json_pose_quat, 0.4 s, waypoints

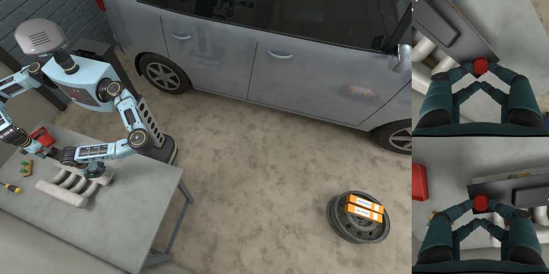R 411 -168 974, 1 0 -100, 15 99 0, 20, tips 18 -17 131, 19 19 131, -19 5 126, -19 -6 127. L 411 178 973, 0 0 -100, -70 71 0, 21, tips 19 19 131, 19 -18 131, -19 -6 126, -19 7 126. Base. Camera 511 877 1950, -42 -21 -88, -34 94 -6
{"right": {"position": [0.411, -0.168, 0.974], "rotation": [0.004, 0.075, 0.997, 0.000], "gripper": 0.020, "thumb": [0.018, -0.017, 0.131], "index": [0.019, 0.019, 0.131], "middle": [-0.019, 0.005, 0.126], "ring": [-0.019, -0.006, 0.127]}, "left": {"position": [0.411, 0.178, 0.973], "rotation": [0.001, -0.378, 0.926, -0.001], "gripper": 0.021, "thumb": [0.019, 0.019, 0.131], "index": [0.019, -0.018, 0.131], "middle": [-0.019, -0.006, 0.126], "ring": [-0.019, 0.007, 0.126]}, "base": [0.000, 0.000, 0.000]}

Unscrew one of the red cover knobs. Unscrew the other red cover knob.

{"right": {"position": [0.410, -0.158, 0.974], "rotation": [0.003, -0.188, 0.982, 0.001], "gripper": 0.006, "thumb": [0.019, -0.001, 0.124], "index": [0.019, -0.004, 0.120], "middle": [-0.019, -0.005, 0.121], "ring": [-0.019, 0.005, 0.122]}, "left": {"position": [0.403, 0.183, 0.973], "rotation": [0.001, -0.606, 0.795, -0.001], "gripper": 0.006, "thumb": [0.019, 0.002, 0.124], "index": [0.019, 0.005, 0.120], "middle": [-0.019, 0.005, 0.120], "ring": [-0.019, -0.002, 0.122]}}
